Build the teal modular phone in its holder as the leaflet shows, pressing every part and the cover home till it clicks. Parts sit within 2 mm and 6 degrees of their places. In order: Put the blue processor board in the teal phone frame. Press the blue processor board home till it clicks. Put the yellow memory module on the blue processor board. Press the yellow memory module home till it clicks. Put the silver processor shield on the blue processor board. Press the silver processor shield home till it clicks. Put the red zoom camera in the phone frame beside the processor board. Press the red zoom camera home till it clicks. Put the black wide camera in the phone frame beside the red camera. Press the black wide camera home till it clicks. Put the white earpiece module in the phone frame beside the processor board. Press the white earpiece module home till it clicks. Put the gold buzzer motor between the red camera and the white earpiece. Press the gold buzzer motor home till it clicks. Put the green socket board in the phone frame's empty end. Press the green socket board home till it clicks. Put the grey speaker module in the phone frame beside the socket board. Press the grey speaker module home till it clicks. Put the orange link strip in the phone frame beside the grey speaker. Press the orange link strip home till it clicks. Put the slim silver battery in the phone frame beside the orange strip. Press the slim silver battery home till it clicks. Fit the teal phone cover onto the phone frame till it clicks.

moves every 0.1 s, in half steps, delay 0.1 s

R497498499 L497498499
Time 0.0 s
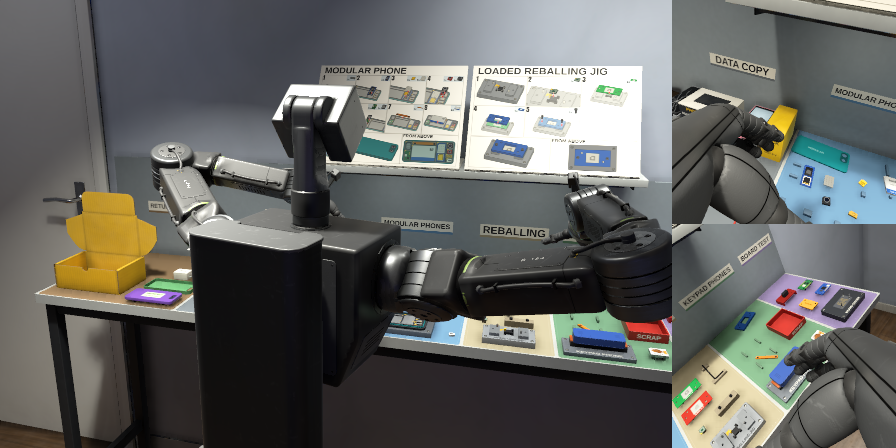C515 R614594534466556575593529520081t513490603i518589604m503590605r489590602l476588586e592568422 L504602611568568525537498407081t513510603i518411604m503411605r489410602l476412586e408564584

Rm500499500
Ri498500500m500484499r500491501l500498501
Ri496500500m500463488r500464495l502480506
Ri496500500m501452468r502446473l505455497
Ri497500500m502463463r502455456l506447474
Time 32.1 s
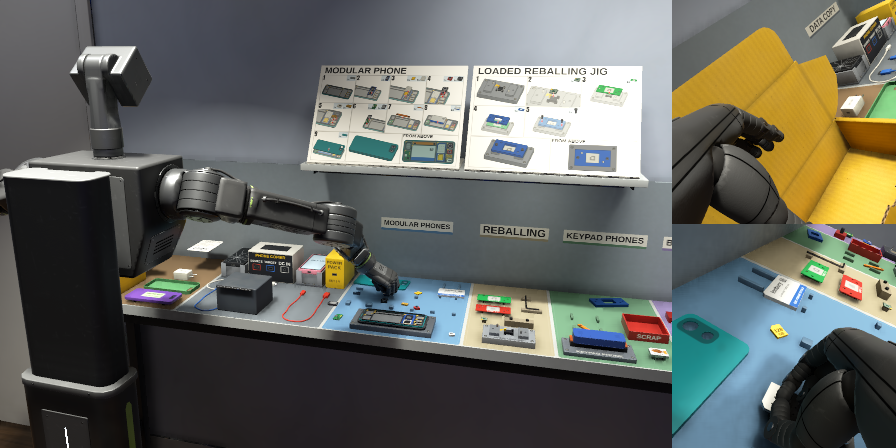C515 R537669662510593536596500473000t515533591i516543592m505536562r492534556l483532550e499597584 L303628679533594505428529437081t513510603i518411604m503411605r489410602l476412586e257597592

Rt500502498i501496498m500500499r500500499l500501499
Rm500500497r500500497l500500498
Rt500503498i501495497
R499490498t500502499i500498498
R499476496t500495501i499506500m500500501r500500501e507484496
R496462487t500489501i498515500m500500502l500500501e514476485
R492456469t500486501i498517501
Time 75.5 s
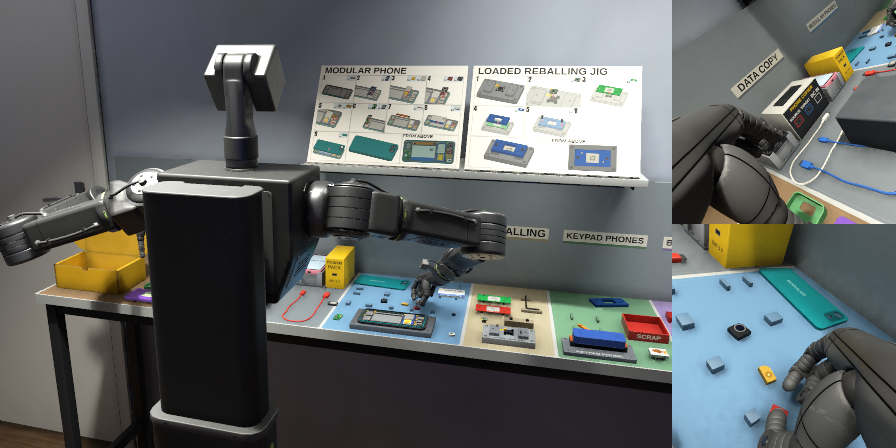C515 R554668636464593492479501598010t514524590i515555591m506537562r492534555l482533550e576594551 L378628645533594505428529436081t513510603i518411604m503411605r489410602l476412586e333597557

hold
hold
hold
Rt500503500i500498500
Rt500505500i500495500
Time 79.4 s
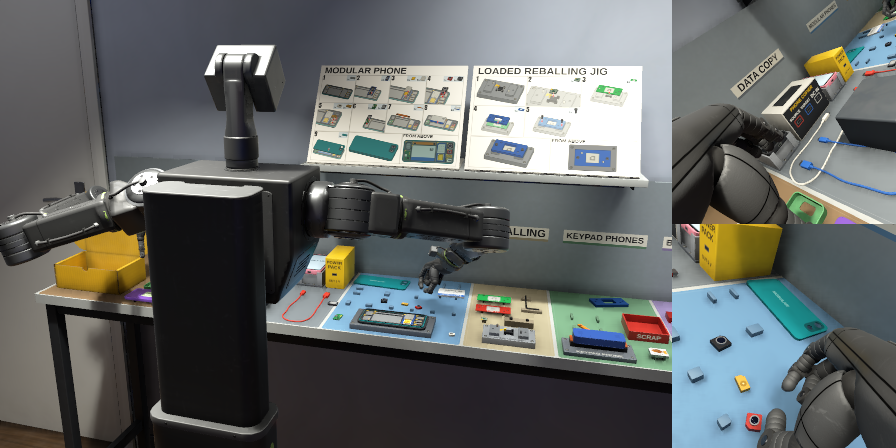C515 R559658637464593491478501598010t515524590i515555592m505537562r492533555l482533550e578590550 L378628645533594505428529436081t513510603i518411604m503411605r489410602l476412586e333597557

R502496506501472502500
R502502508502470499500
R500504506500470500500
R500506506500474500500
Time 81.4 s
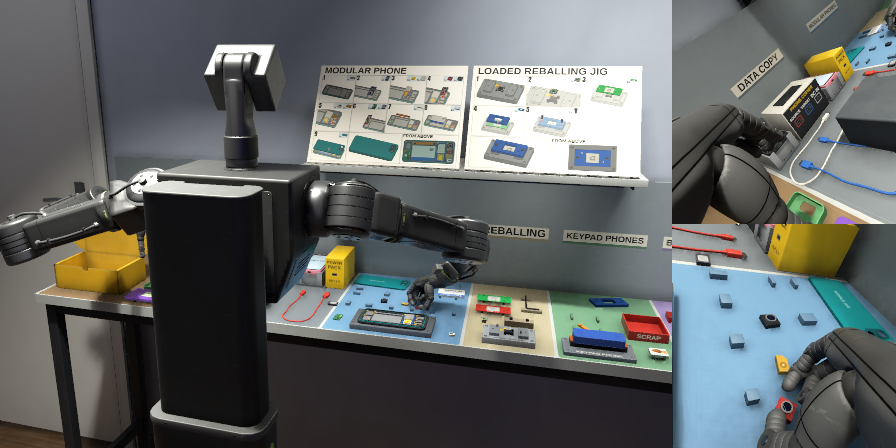C515 R555671636469593480446500584010t515524590i515555592m505537562r492533555l482533550e569600561 L378629645533594505428529436081t513510603i518411604m503411605r489410602l476412586e333597557

Rt500503500i500497499
Rt500505500i500494500
hold
Ri501495500
Rt499497500i500499499
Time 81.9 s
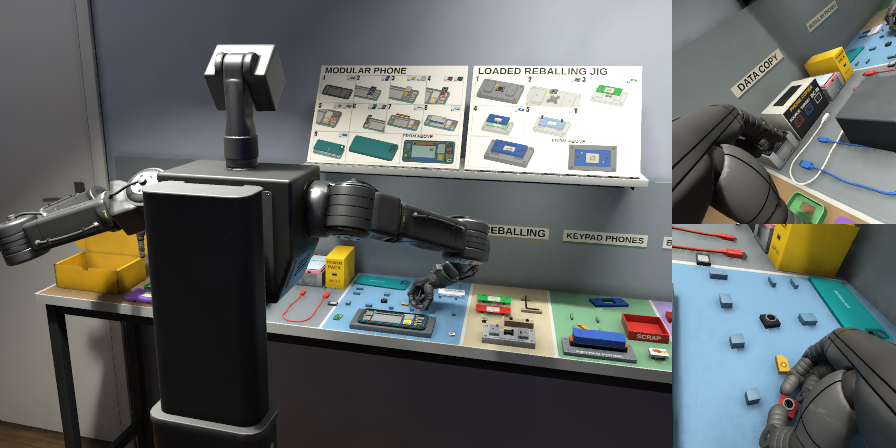C515 R555671636469593480446500584004t515527591i515551592m505536562r492533555l482533550e569600561 L378629645533594505428529436081t513510603i518411604m503411605r489410602l476412586e333597557

Rt500500499i501497498m500500499l500500499
Rt500502498i500496497m500500497r499501498l500500498
Rr500500497
Rt501504498i501496498m500500497l501500498
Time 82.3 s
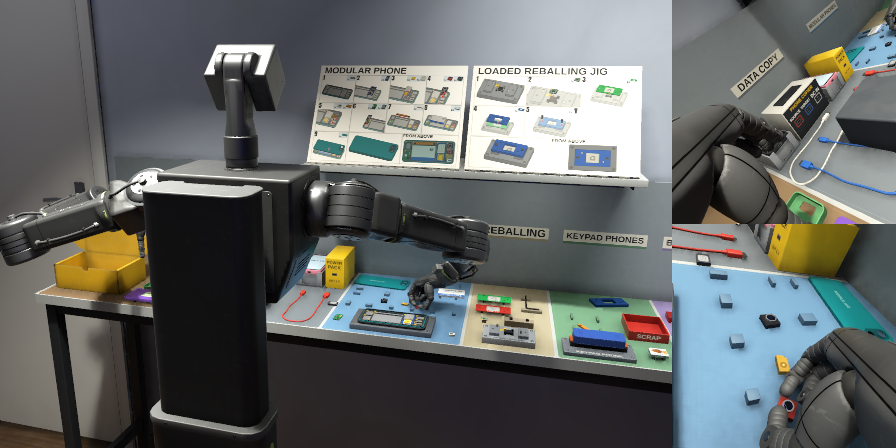C515 R555671636469593480446500584003t515527590i515549591m505537561r492534554l482533549e569600561 L378629645533594505428529436081t513510603i518411604m503411605r489410602l476412586e333597557

Ri501496499m500500497r500500498l501500498
Rt500503499r500500498
Rt500501501i500499501m500500497r500500498l500500498
Ri500500501
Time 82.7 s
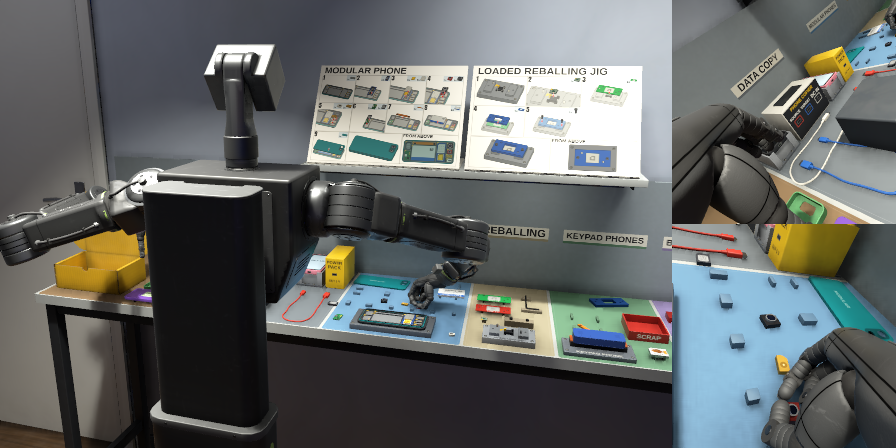C515 R555671636469593480446500584000t515530588i516544590m505537557r492534551l483533547e569600561 L378629645533594505428529436081t513510603i518411604m503411605r489410602l476412586e333597557

R500490500t500499501i500502501m500500499r500501500
R500476500t500496501i499506501m500500503r500500502l500500501
R508462504t499494501i498509501m500500505r499501504l500499502
R517454507t499494501i498509501m500500505
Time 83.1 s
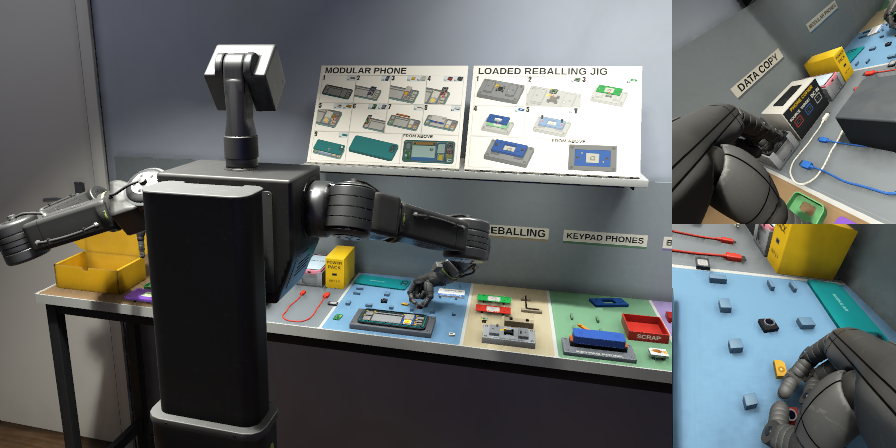C515 R555669637469593480446500584001t515529590i516548591m505536557r492534551l482533546e570599561 L378629645533594505428529436081t513510603i518411604m503411605r489410602l476412586e333597557

R523454512m500500504r500501503l500499502
R526458515r500500502
R521472512
R513486506l500500501
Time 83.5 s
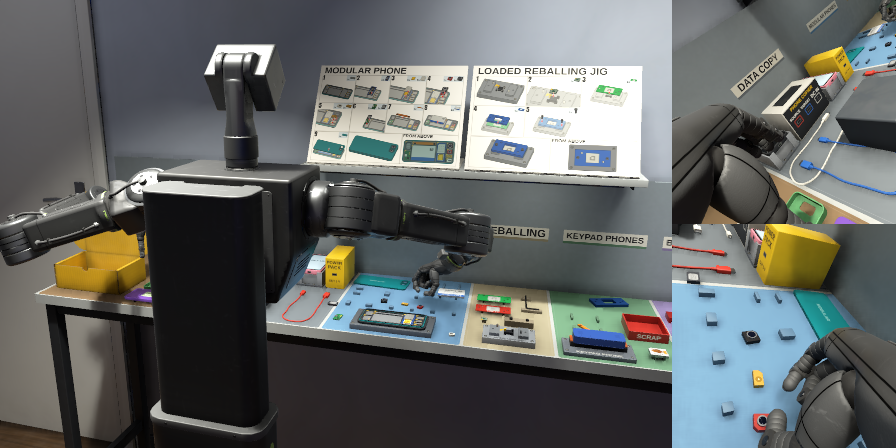C515 R559661639469593480446500584010t514524590i514555592m505536562r492534555l482532549e571596562 L378629645533594505428529436081t513510603i518411604m503411605r489410602l476412586e333597557

R504494501
hold
Rl501501501
hold
R499488496e505488503
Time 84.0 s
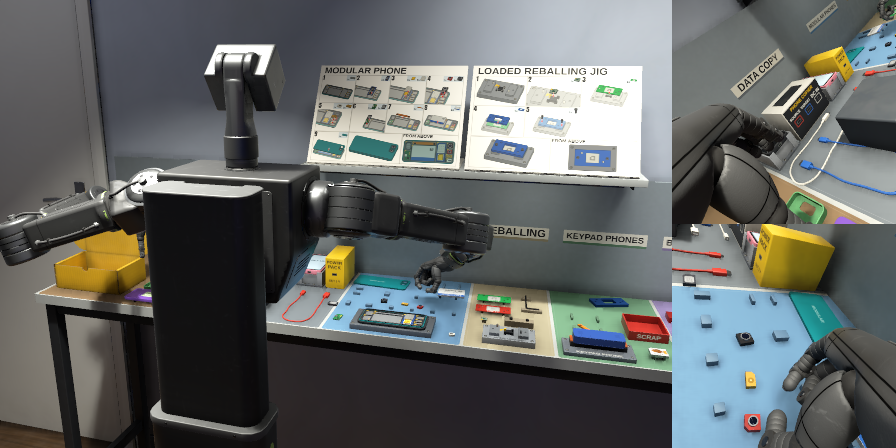C515 R560660640469593480446500584010t514523591i514556592m505536562r492534555l482532550e570596563 L378628645533594505428529436081t513510603i518411604m503411605r489410602l476412586e333597557

R497472497500498500500
R491464490500492500500
R480468483500484500500
R471476476500478500500
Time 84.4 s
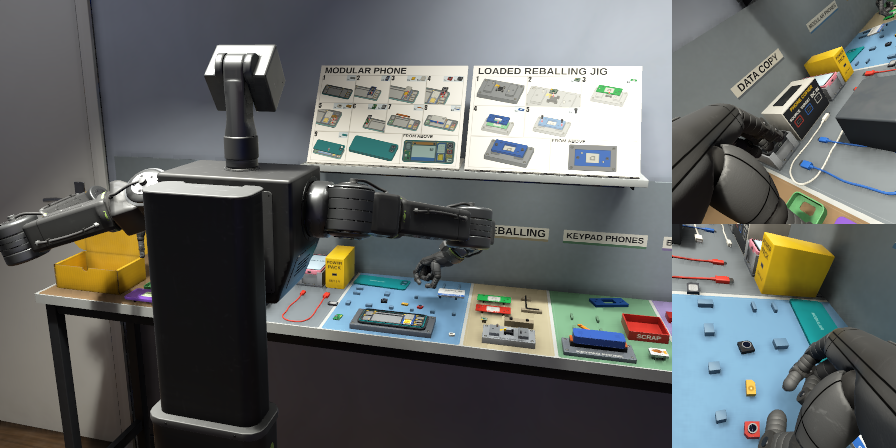C515 R559656639469593479444500583010t514523591i514556592m505536562r492534555l482533550e571593562 L378629645533594505428529436081t513510603i518411604m503411605r489410602l476412586e333597557

R468482473500474500500
R467484471498474501500
R469486474498476501500
R477490482498484501500
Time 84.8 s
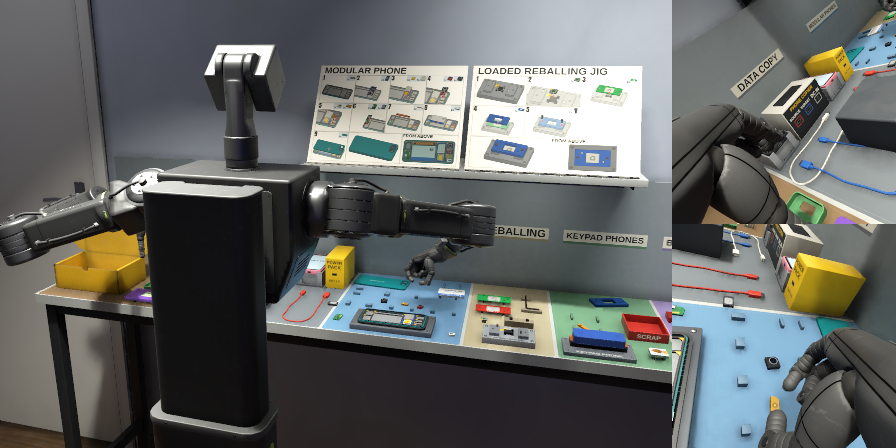C515 R553653634473593474432500573010t514523591i514556592m505536562r492534556l482533550e573591560 L378629645533594505428529436081t513510603i518411604m503411605r489410602l476412586e333597557

R488494489500492500500
hold
hold
hold
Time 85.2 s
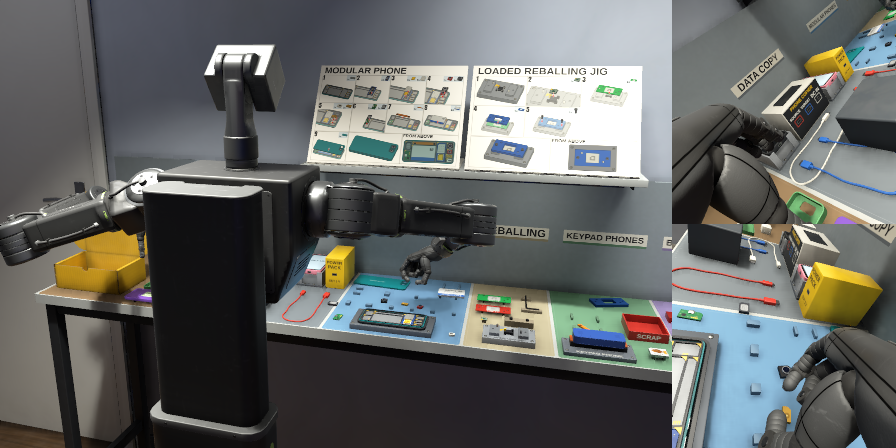C515 R551652633475593473428501569010t514523591i514556592m505536562r492534556l482533550e573590560 L378629645533594505428529436081t513510603i518411604m503411605r489410602l476412586e333597557

B502499500
B510493501
R502500499 B523484502
B534477503
B538474503
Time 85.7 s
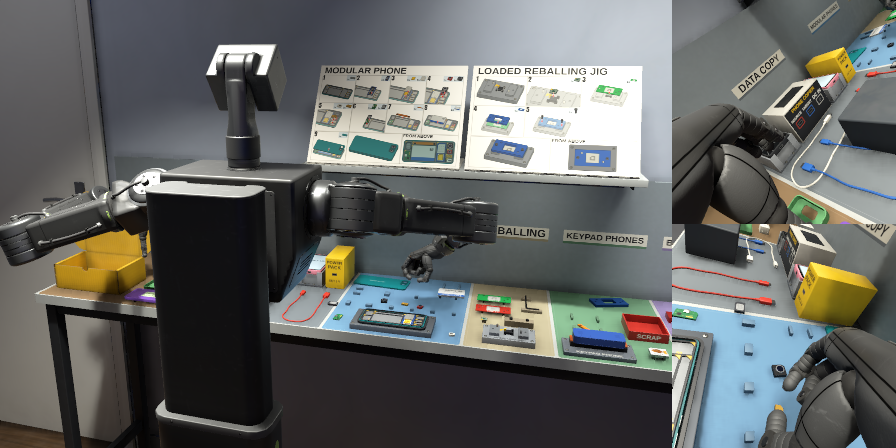C515 R554651636475593473428501569010t514523591i514556592m505536562r492534556l482533550e577590564 L380628647534594506429530436081t513510603i518411604m503411605r489410602l476412586e337597560

B534476503
B523483502
B509493501
hold
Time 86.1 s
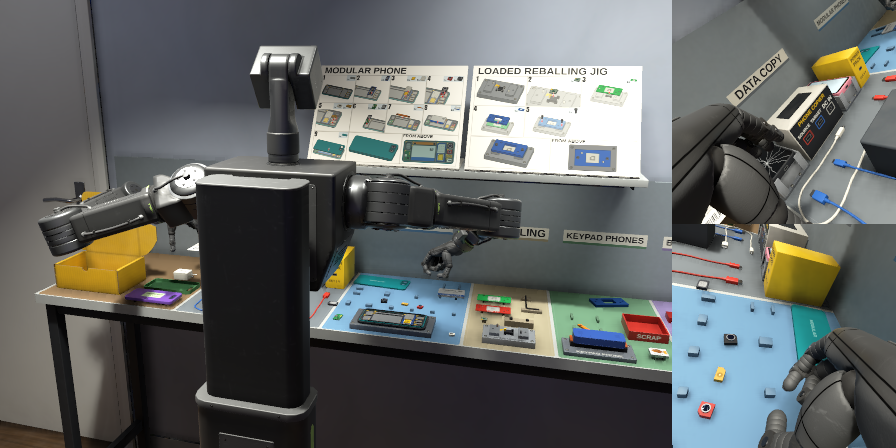C515 R569653649474592472427500569010t514523591i514556592m505536562r492534556l482533550e590590576 L396629660532594505429528435081t513510603i518411604m503411605r489410602l476412586e350597569

hold
hold
hold
hold
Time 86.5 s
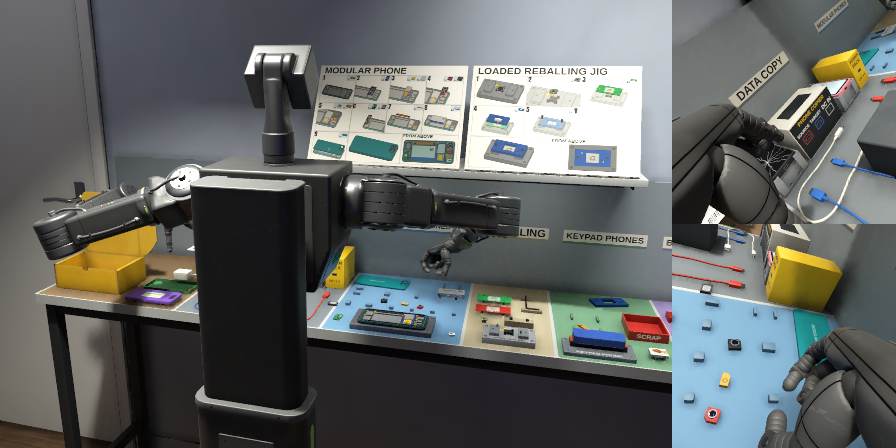C515 R567651647475593473427500569010t514523591i514556592m505536562r492534556l482533550e591590575 L393628657533594506429529436081t513510603i518411604m503411605r489410602l476412586e350597569

hold
hold
hold
hold
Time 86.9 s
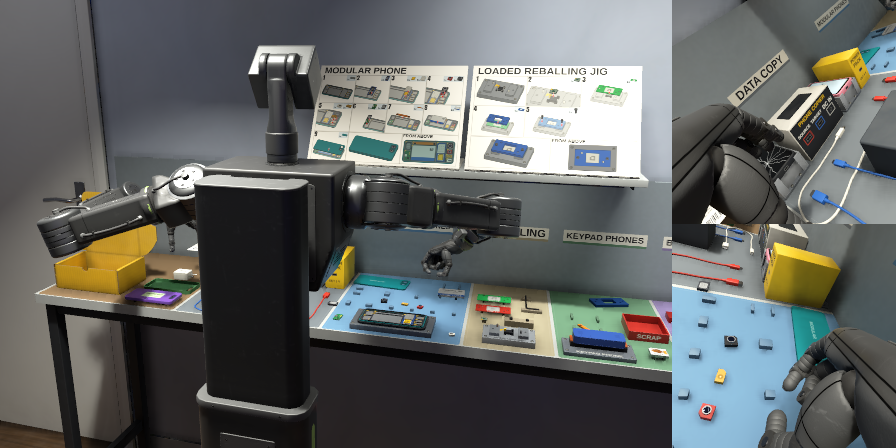C515 R568652648475593473427500569010t514523591i514556592m505536562r492534556l482533550e591590576 L394628658533594506429529436081t513510603i518411604m503411605r489410602l476412586e350597569

hold
hold
R493504492500494500500
R484510484500486500500
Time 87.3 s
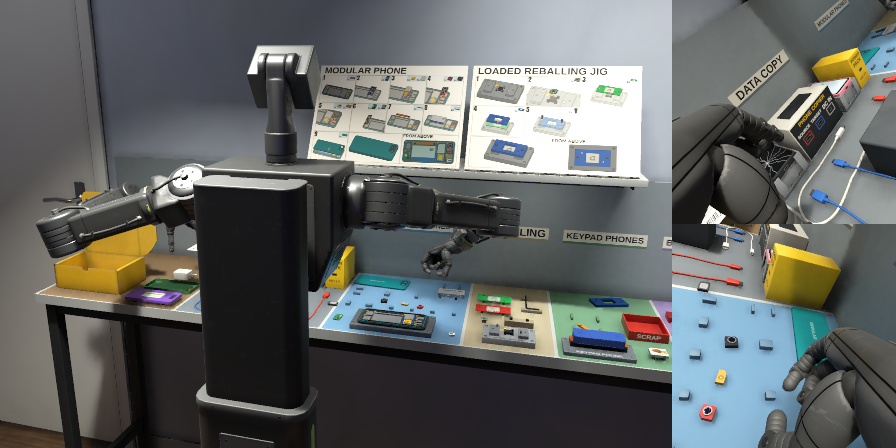C515 R568652648475593473427501569010t514523591i514556592m505536562r492534556l482533550e590590576 L394629658533594506429529435081t513510603i518411604m503411605r489410602l476412586e350597569

R476514478500480500500
R471518476501476502500
R470518474501474502500
R471518476501474502500
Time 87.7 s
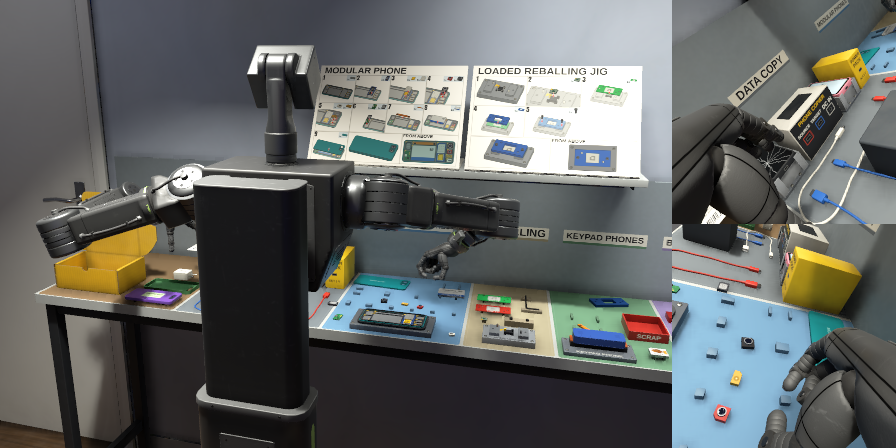C515 R564654645478593470421500561010t514523591i514556592m505536562r492534556l482533550e590592576 L394629658533594506429529436081t513510603i518411604m503411605r489410602l476412586e350597569

R479524482500480500500
R486532488500488500500
R494526494500494500500
R499514496
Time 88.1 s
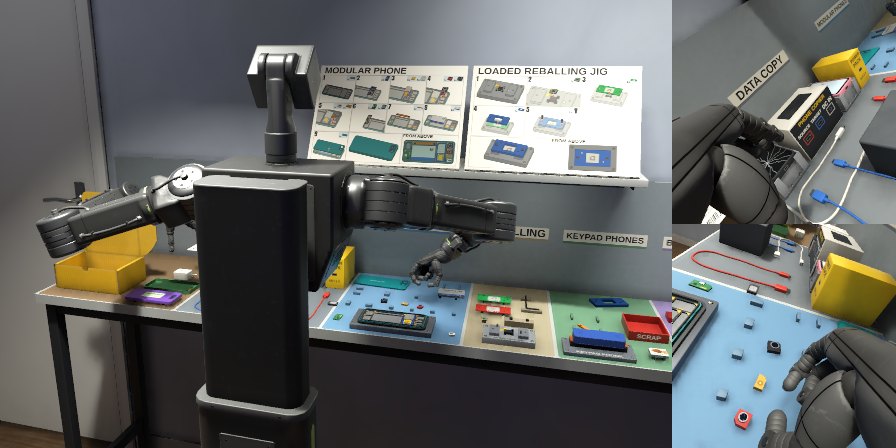C515 R560659642481593468413500550010t514523591i514556592m505536562r492534556l482533550e588594577 L394629658533594506429529436081t513510603i518411604m503411605r489410602l476412586e350597569

hold
hold
hold
R493510485
R488524477
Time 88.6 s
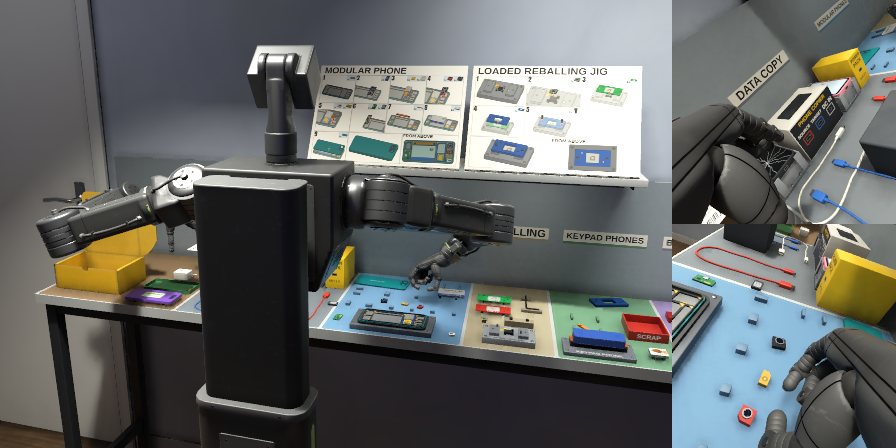C515 R560661642481593467413500549010t514523591i514556592m505536562r492534556l482533550e588595578 L394629658533594506429529436081t513510603i518411604m503411605r489410602l476412586e350597569

R484540470
R487546473
R491544480e496516499
R496536489
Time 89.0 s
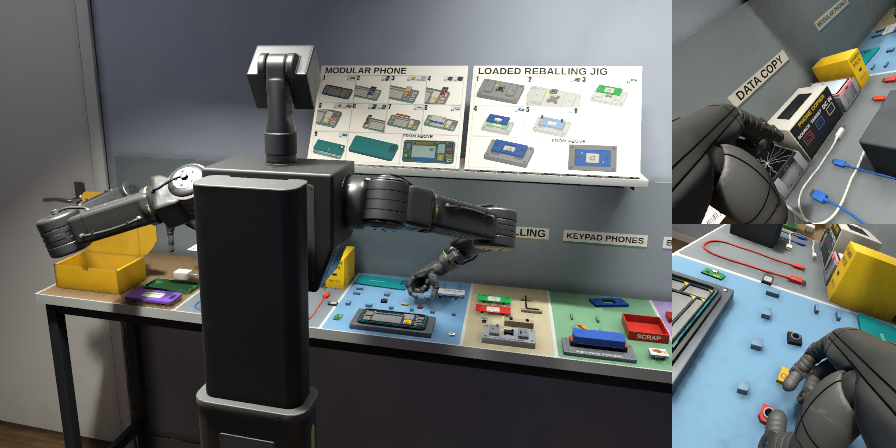C515 R557667638481593467413500549010t514523591i514556592m505536562r492534556l482533550e589598575 L394628658533594506429529436081t513510603i518411604m503411605r489410602l476412586e350597569

R498522494
hold
hold
hold
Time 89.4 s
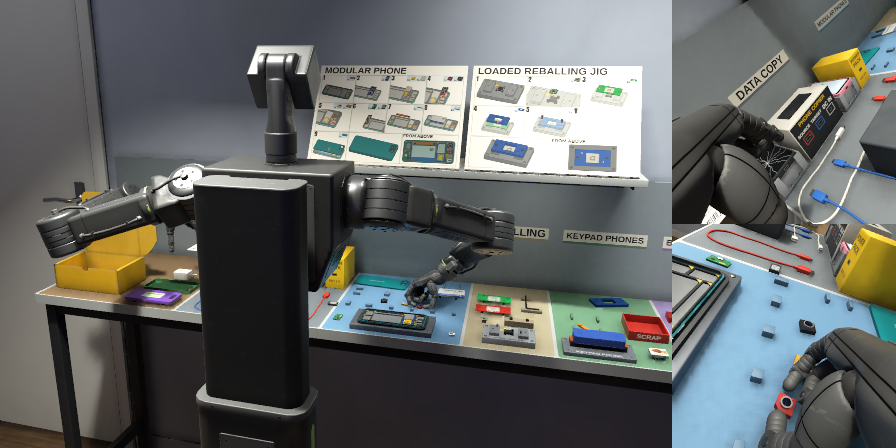C515 R557672636481593467413500549010t514523591i514556592m505536562r492534556l482533550e588599575 L394629658533594506429529435081t513510603i518411604m503411605r489410602l476412586e350597569

Rt500503500i500497500
Rt501505500i501495500
Ri501495500
Ri501495500
Rt500497500i500499500
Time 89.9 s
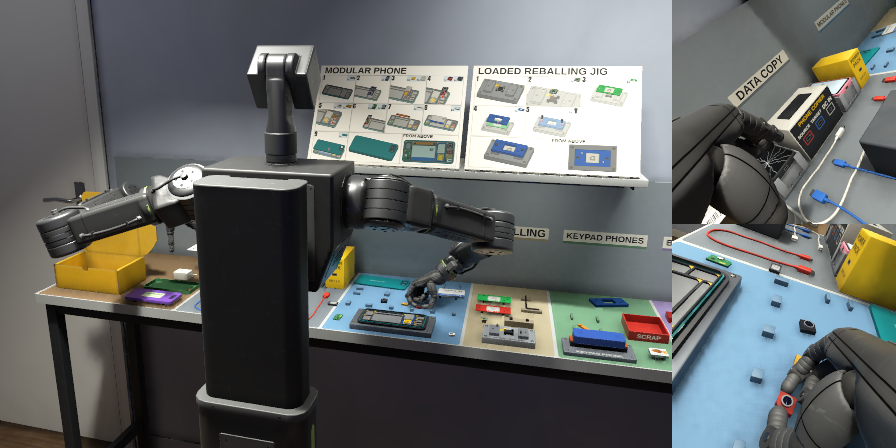C515 R557672636481593467413500549005t515527591i515552592m505536562r492534556l482533550e588599575 L394629658533594506429529435081t513510603i518411604m503411605r489410602l476412586e350597569

Rt500500499i500497498m500500499r500500499l500500499
Rt500503498i501495497m500500497r500500497l500500498
Rt500505497i501495497
Rt501506497i501495498m500500497l501500498
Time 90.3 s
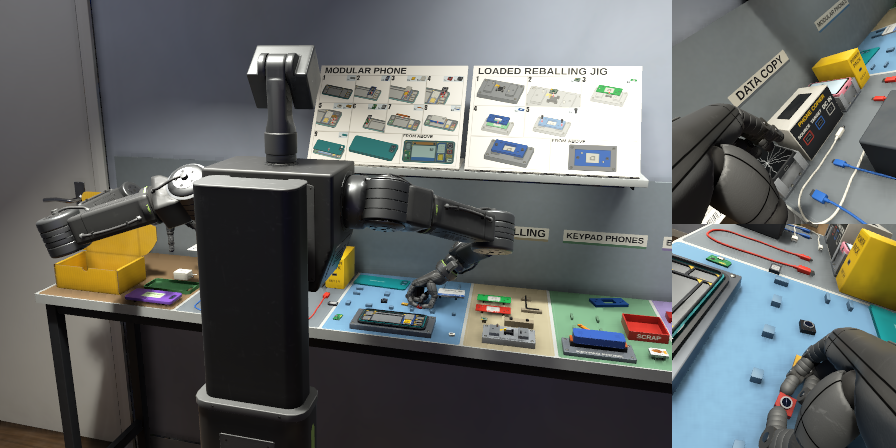C515 R557672636481593467413500549005t515526590i515550591m505536561r492534555l482533549e588599575 L394629658533594506429529436081t513510603i518411604m503411605r489410602l476412586e350597569

Rm500500497r500500498l501500498
Rr500500498
Rt500505498i501494497m500500497r500500498l500500498
Rr500500498l500500498
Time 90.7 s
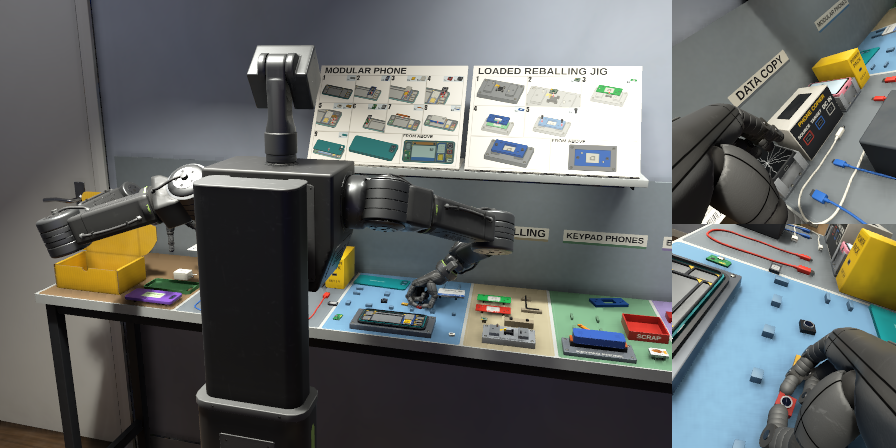C515 R557672636481593467413500549004t515527590i515550592m505536557r492534552l483533547e588599575 L394629658533594506429529436081t513510603i518411604m503411605r489410602l476412586e350597569

hold
R501498497m500500498r500500498l500500498
R501486497
R506472498
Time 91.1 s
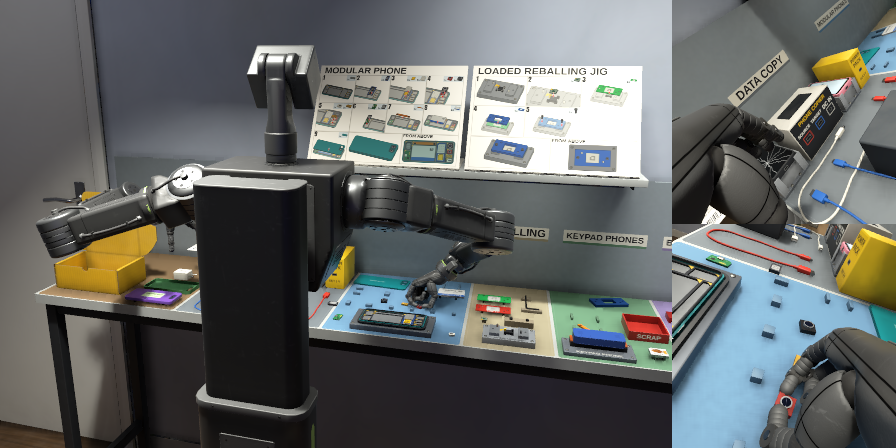C515 R557672636481593467413500549004t515527590i516550592m505536555r492534550l482533545e588599575 L394629658533594506429529436081t513510603i518411604m503411605r489410602l476412586e350597569

R513460496500506500500m500501498r500501498l500501499
R523456493500516500500
R530460488500526500500
R538468488500534500500
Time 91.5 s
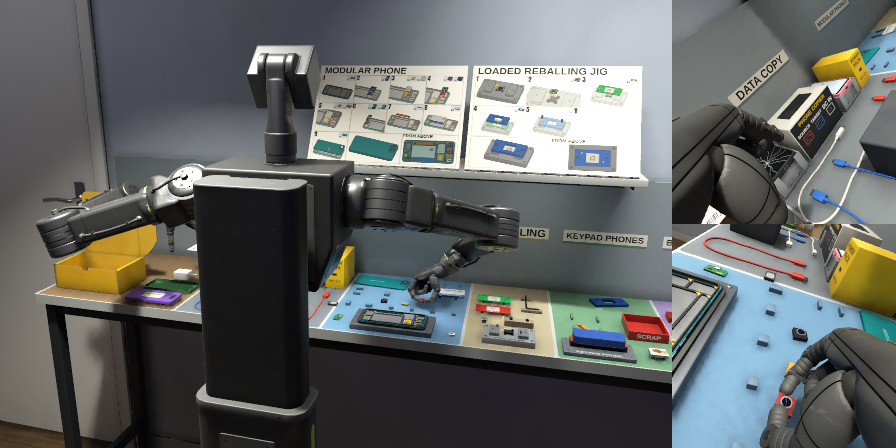C515 R559666636481593468415500552004t515527590i516550592m505537553r492535548l482534543e590596573 L394629658533594506429529436081t513510603i518411604m503411605r489410602l476412586e350597569

R541478484500538500500
R544484486501542502500
R546488485501544502500
R546488485501544502500r499501499l500501500e520478451
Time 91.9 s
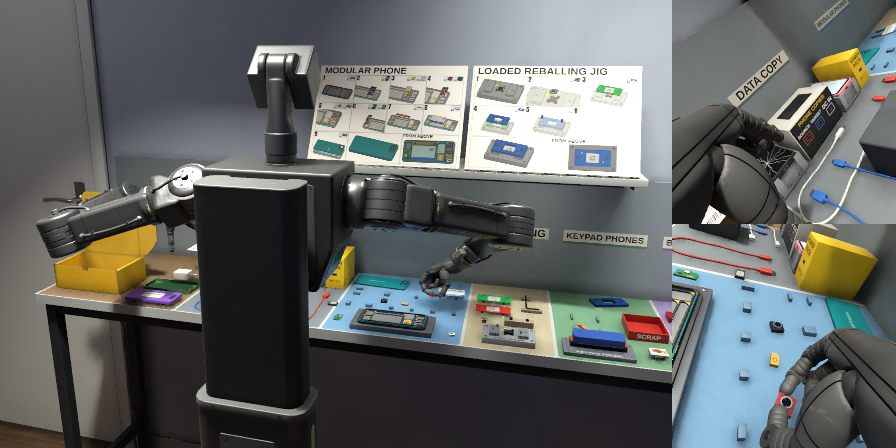C515 R564661634475593472426500567004t515527590i516550592m505537553r492535547l482534543e595593563 L394628658533594506429529436081t513510603i518411604m503411605r489410602l476412586e350597569

R543490484500544500500
R543492484500546500500
R543494484500546500500
R543496484500544500500
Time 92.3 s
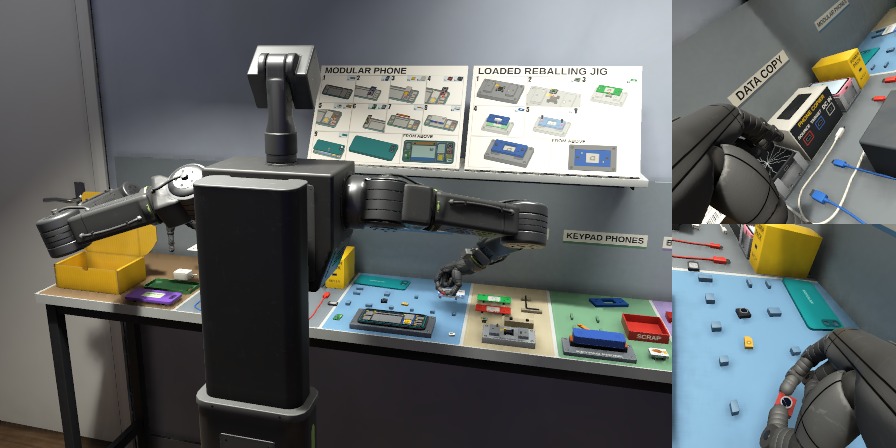C515 R573659632467593482451500587004t515527590i516550592m505537553r491536547l482535543e599589554 L394628658533594506429529436081t513510603i518411604m503411605r489410602l476412586e350597569

R543496484500544500500
R544496486500544500500
R542496486500546500500
R541496484500544500500
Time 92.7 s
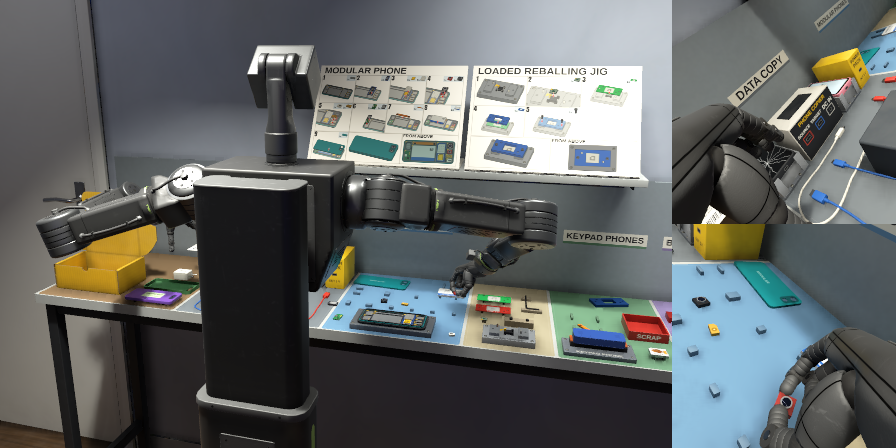C515 R580659630464593490473500596004t515527590i516550592m505537553r491536547l482535543e600586546 L394628658533594506429529436081t513510603i518411604m503411605r489410602l476412586e350597570

R541496484500544500500
R541496484500544500500
R541496484500546500500
R541496484499546498500
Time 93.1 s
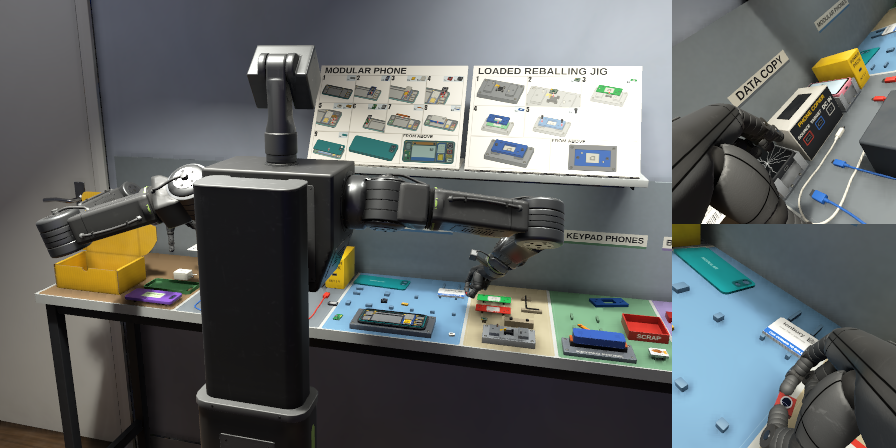C515 R588658628462593501504500600004t515527590i516550592m505537553r491536547l482535543e601584539 L394628658533594506429529436081t513510603i518411604m503411605r489410602l476412586e350597570

R541496484500544500500
R542494486502544499500
R541494484500544500500
R539494485500546500500
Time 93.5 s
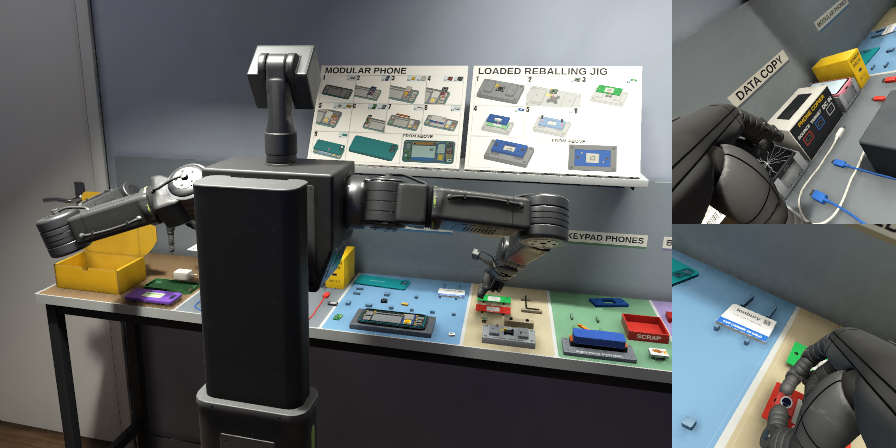C515 R596658626464593511531500595004t515527590i516550592m505537553r491536547l482535543e601581534 L394628658533594506429529436081t513510603i518411604m503411605r489410602l476412586e350597570

R541494484500546500500
R542494486500546500500
R542492486502546499500
R542494486500546500500
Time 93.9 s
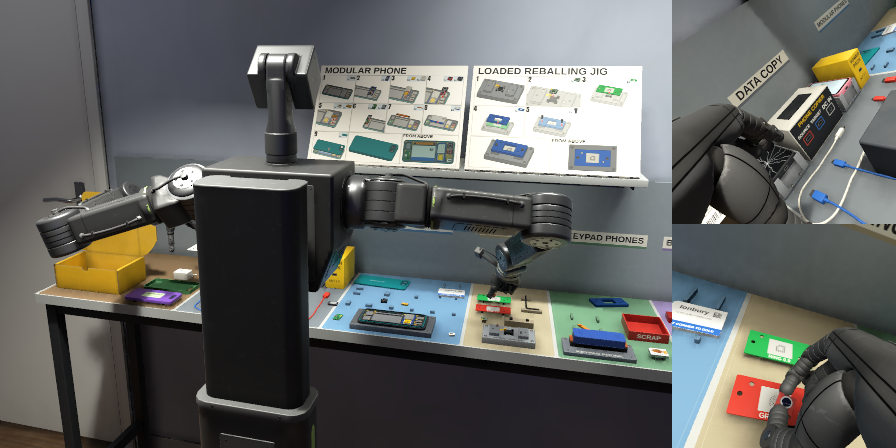C515 R603657624469593521556501583004t515527590i516550592m505537553r491536547l482535543e601580530 L394628658533594506429529436081t513510603i518411604m503411605r489410602l476412586e350597570

R542494486500546500500
R542492486500546500500
R542492486502546499500
R542492486501544497500
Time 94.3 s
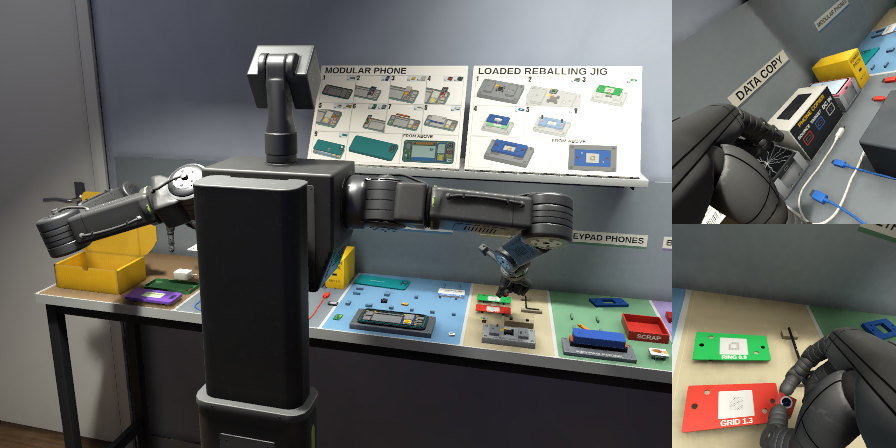C515 R611656622476593528577501564004t515527590i516550592m505537553r491536547l482535543e601579528 L394628658533594506429529436081t513510603i518411604m503411605r489410602l476412586e350597570

R542492486499544498500
R541494484500546500500
R539494485500546500500
R540494487500546500500
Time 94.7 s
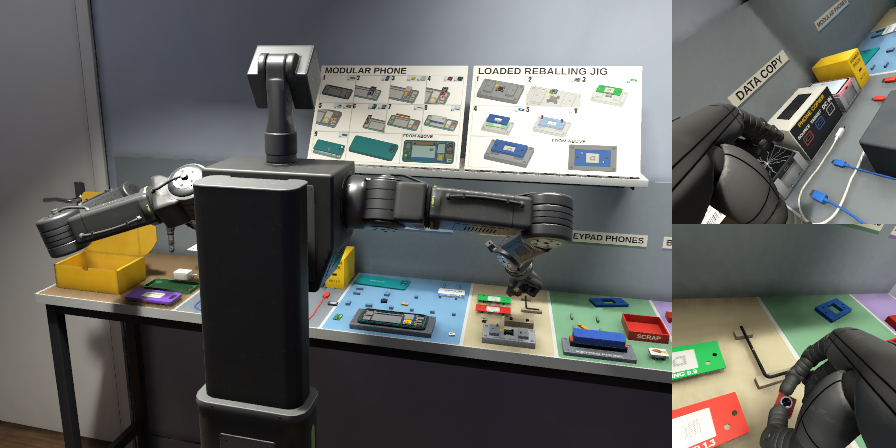C515 R619655620485593534592500540004t515527590i516550592m505537553r491536547l482535543e601579528 L394628658533594506429529436081t513510603i518411604m503411605r489410602l476412586e350597570

R540492487499544498500
R540492487500544500500
R539492485500544500500
R540494487500544500500
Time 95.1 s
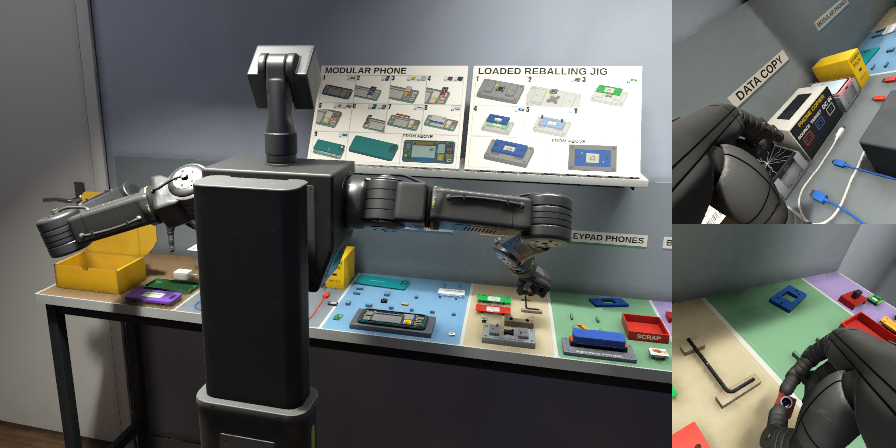C515 R627654618495593537599500513004t515527590i516550592m505537553r491536547l482535543e601580530 L394628658533594506429529436081t513510603i518411604m503411605r489410602l476412586e350597570

R538494488499544498500e503504528
R536494488499542498500e503500528
R532494489499536498500
R527494491500528500500
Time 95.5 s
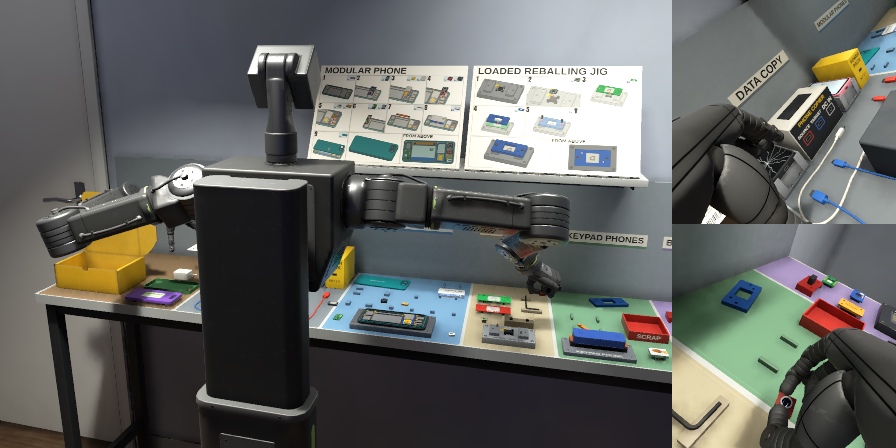C515 R634653616505593537599500486004t515527590i516550592m505537553r491536547l482535543e601581534 L394628658533594506429529436081t513510603i518411604m503411605r489410602l476412586e350597570

R517496494500518500500
hold
hold
hold
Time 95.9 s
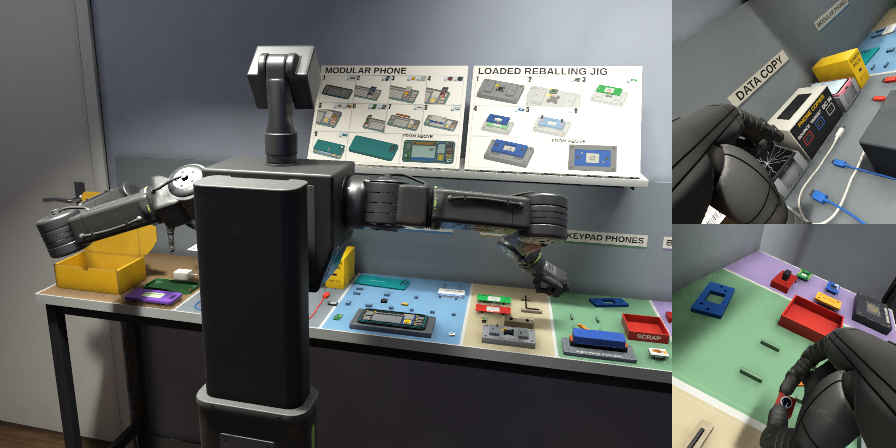C515 R638652615510593536596500473004t515527590i516550592m505537553r491536547l482535543e601581537 L394628658533594506429529436081t513510603i518411604m503411605r489410602l476412586e350597570

hold
B498505500
B494515500
B490525500
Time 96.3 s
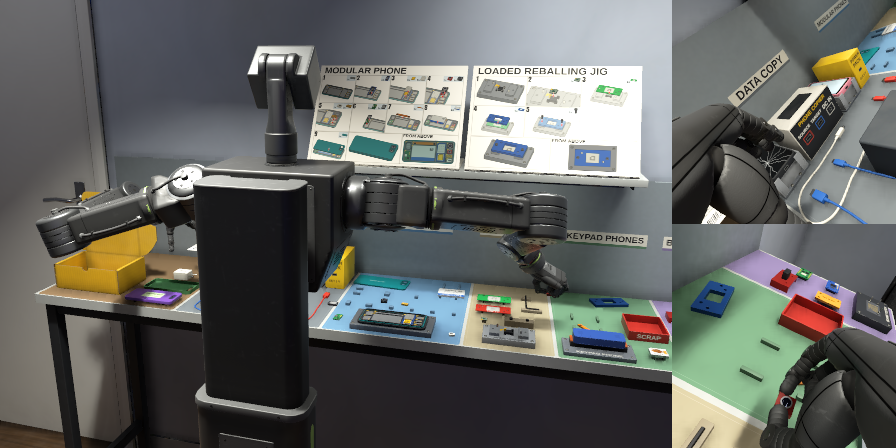C515 R637653615510593536596500473004t515527590i516550592m505537553r491536547l482535543e601581537 L394628658533594506429528436081t513510603i518411604m503411605r489410602l476412586e349597569

Rt501505499r500501500 B487535500
B484544500
B480551499
R497498499 B478556499
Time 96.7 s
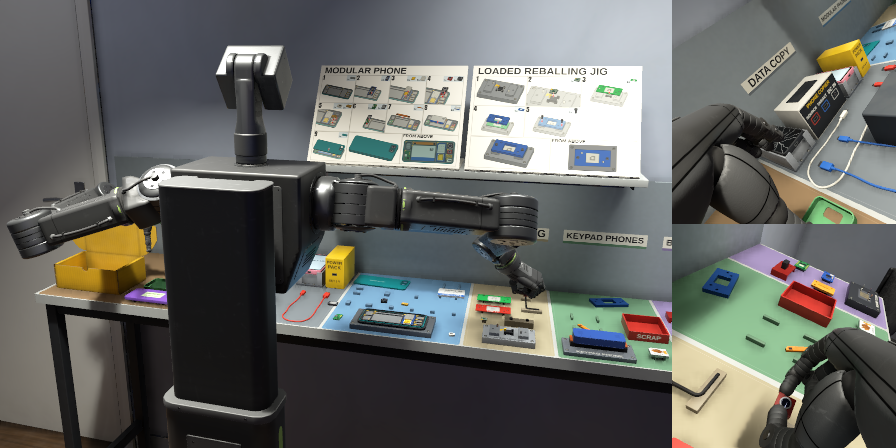C515 R619652613510593536596500473004t515527590i516550591m505537553r491536547l482535543e586581535 L376628656533594506429529435081t513510603i518411604m503411605r489410602l476412586e334598568

B477560499
B476562500
B476562500
B477560500
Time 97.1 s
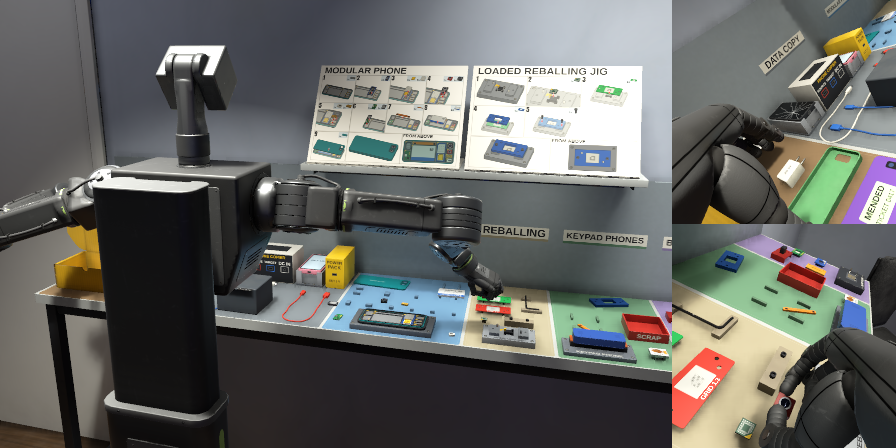C515 R592652610510593536596500473004t515527591i516549591m505537553r491536547l482535543e558581532 L348628654533594506429529436081t513510603i518411604m503411605r489410602l476412586e307597566

B478557499
B480552499
B483546500
B486538500
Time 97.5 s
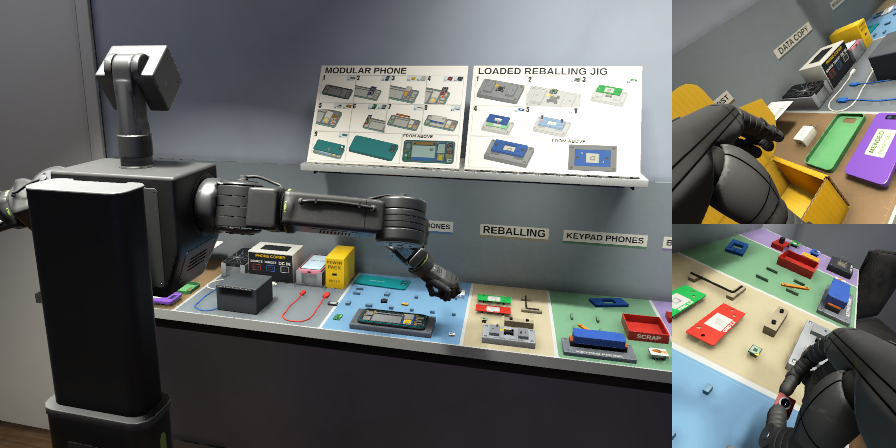C515 R566652608511593536596500473004t515527591i516550591m505537553r491536547l482535543e532581530 L322629652533594506429529436081t513510603i518411604m503411605r489410602l476412586e281597564

B489528500
B493518500
hold
hold
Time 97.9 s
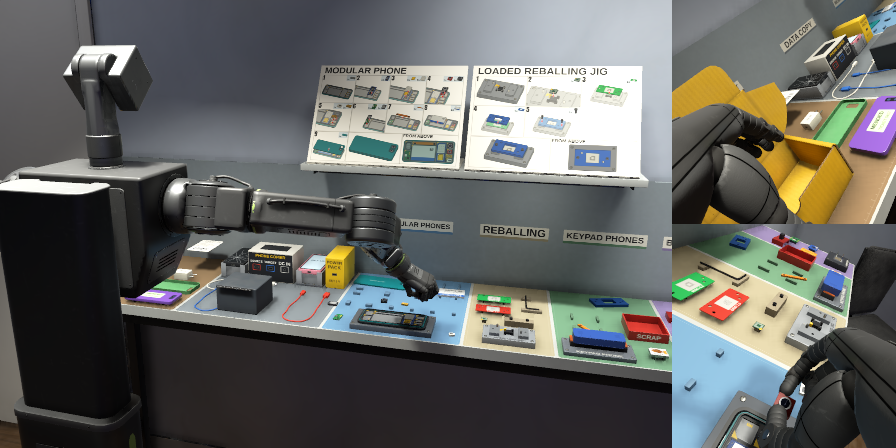C515 R554652607511593536596500473004t515527591i516549591m505537553r491536547l482535543e518581529 L310629651533594506429529436081t513510603i518411604m503411605r489410602l476412586e267597563

hold
hold
hold
hold
